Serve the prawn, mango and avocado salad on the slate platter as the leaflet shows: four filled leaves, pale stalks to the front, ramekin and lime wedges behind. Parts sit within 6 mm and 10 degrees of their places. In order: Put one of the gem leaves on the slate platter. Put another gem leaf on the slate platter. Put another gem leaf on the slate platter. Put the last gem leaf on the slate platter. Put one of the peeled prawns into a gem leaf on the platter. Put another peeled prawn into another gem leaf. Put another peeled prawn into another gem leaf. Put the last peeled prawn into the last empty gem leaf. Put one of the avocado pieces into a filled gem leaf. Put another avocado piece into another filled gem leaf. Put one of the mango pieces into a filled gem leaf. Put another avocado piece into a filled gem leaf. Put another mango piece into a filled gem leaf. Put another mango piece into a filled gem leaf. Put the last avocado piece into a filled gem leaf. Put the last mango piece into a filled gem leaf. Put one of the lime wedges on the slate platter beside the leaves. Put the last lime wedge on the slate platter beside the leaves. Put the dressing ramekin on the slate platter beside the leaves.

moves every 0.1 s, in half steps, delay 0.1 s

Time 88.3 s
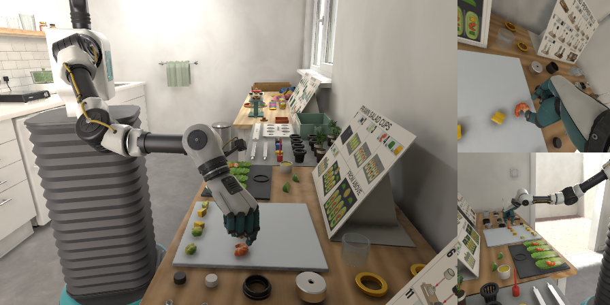C519 R503599385500600500567500426017t515525624i515569626m506543574r490540566l479539560e413550440

R498534503
R498524503
R498514503
R496504502
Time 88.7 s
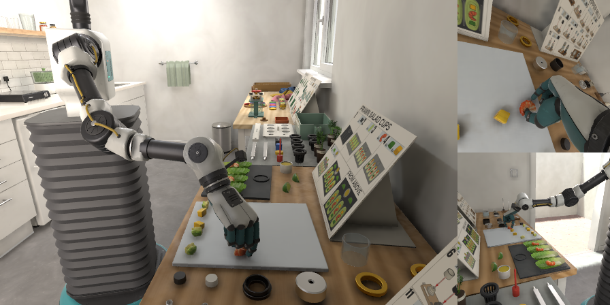C519 R503606386500600500567500426017t515525624i515569626m506543574r490540566l479539560e415552442

R496500502
Ri500501500
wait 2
Rt500505500i500495500
hold
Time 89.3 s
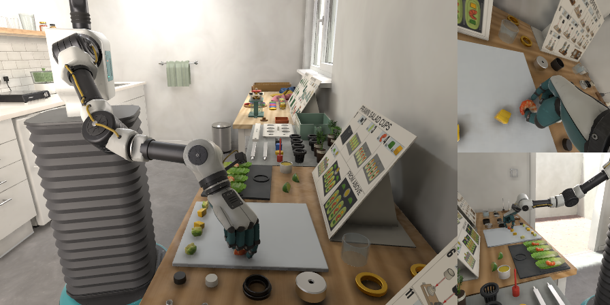C519 R503606386500600500567500426017t515525624i515569625m506543574r490540566l479539560e415552442

Ri500494500
Rt500504500i500493499
Rt500504500i500493499
Ri501494500
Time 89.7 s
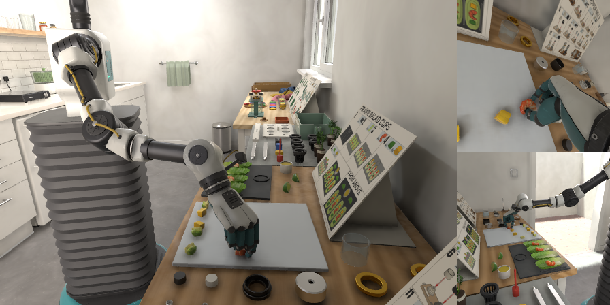C519 R503606386500600500567500426009t515530624i515564626m506543574r490540566l479539560e415552442

Ri501496499l500500499
Rt501507498i502492497m500500497r500500498l500500498
Rt502511497i502488496r500500497l501500497
Rt501511496m500500497
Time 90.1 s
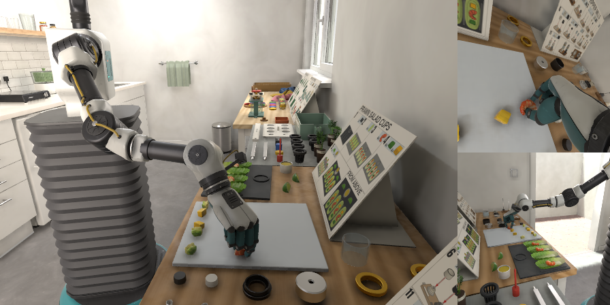C519 R503606386500600500567500426008t515530624i516562625m506544573r490540565l478539559e415552442

Rt501511497m500500497r500500497l501501497
Rm500500497r500500497
Rt502511497m500500497l500500498
Rm500500497r500500497l500500498
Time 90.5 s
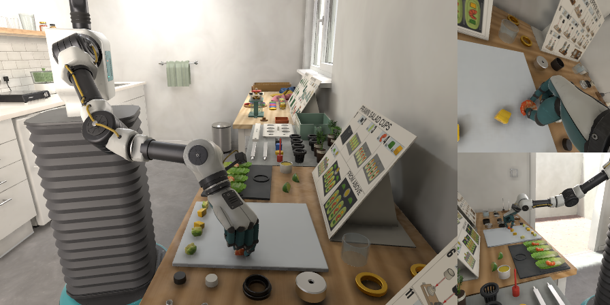C519 R503606386500600500567500426007t515531624i516561625m506544569r490540561l479540555e415552442

hold
R496498502m500500497r500501497l500501498
R496492502
R496484502m500500497l500501498
R499472502r499501499
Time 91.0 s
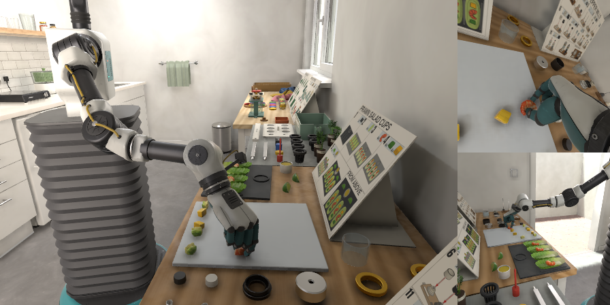C519 R503606386500600500567500426007t515531624i516561625m506544565r490541557l479541553e415551442

R498464508
R497458533500490500500m500501498r499501499l500501499
R496458565500476500500
R496470596500464500500
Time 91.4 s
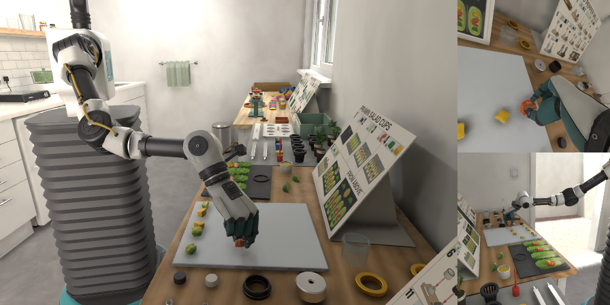C519 R503599389500600500570500429007t515531624i516561625m506544563r490542556l478542551e409551438

R496486616500458500500
R496496628502454501500
R497498631502452501500
R498498629502452501500
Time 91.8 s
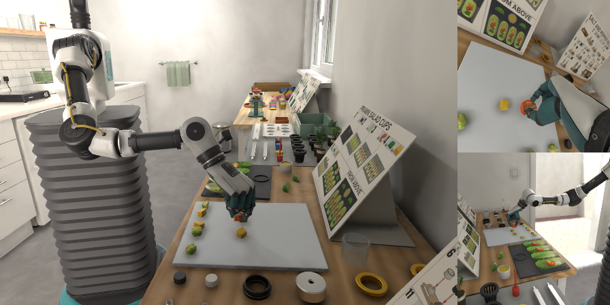C519 R503597412500600499588500452007t515531624i516561625m506545562r490542556l478542551e400555437

R499498627502452501500
R498498629503452499500
R497498626503452499500
R497498626500452500500t503511497i501490497r500501500
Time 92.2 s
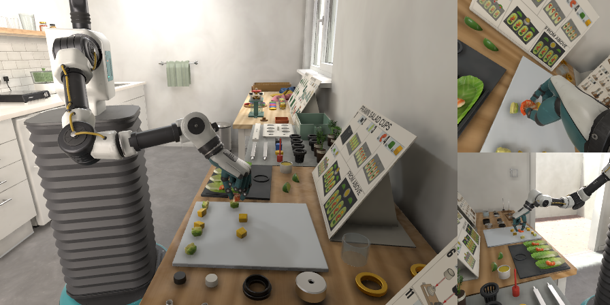C519 R502597438500600500599500483007t515531624i516561625m506545562r490542556l478542551e398561443

R499496627500452500500
R499496627500454500500
R499496627502454501500
R498496625502454501500
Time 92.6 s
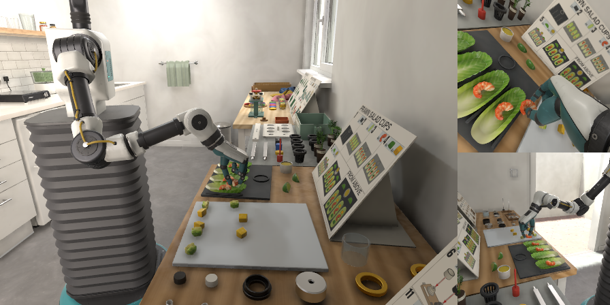C519 R502597463500600499599500516007t516531624i516561625m507545562r490543556l478542551e402570458

R498496625502452501500
R498496625501454498500
R497500622501454498500
R496508600500464500500
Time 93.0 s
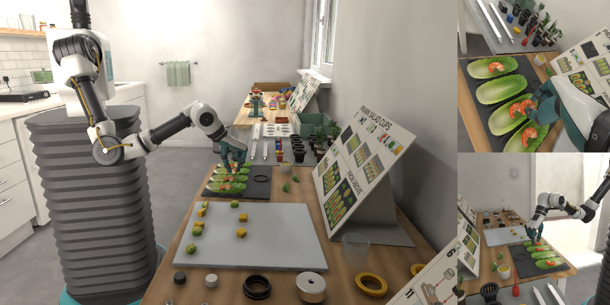C519 R502597488500600500588500547007t516531624i516561625m507545562r490543556l478542551e407575477

R497518571500474500500
R498524538500486500500
R497526512
R497522501
